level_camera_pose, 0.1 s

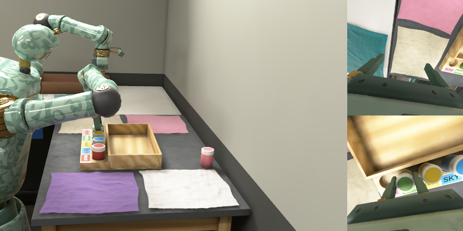R -250 522 1457, 15 99 3, 10 1 -100, 43. L -295 415 1781, 0 100 0, 19 0 -98, 110. Base. Camera 585, 2 29 96, 100 -6 0
R438631614515599503510501400043 L426604695500600500519500402110 B500500500

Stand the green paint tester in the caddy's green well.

R438632614515599503510501400037
